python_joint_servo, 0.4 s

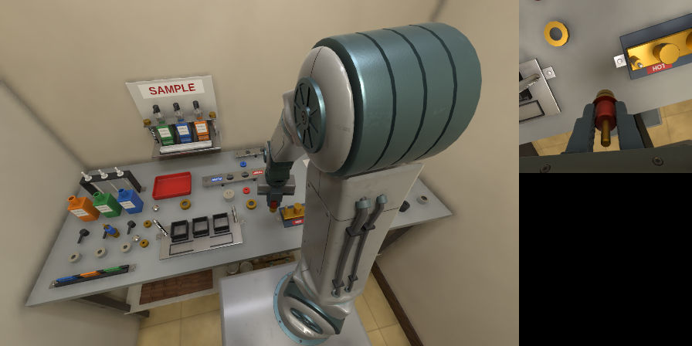R joints -44 5 -44 142 7 35 7, 352 11 165, 0 1 -100, -21 -98 -1, 21. Torso joints 547. Base. Head -12 49. Camera -1 134 736, 65 -13 -75, -20 -98 0
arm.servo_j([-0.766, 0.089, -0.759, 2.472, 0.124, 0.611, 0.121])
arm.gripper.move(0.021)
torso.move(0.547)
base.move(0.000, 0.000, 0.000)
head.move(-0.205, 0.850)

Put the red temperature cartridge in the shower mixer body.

arm.servo_j([-0.431, 0.233, -0.831, 2.382, 0.294, 0.627, -0.557])
arm.gripper.move(0.001)
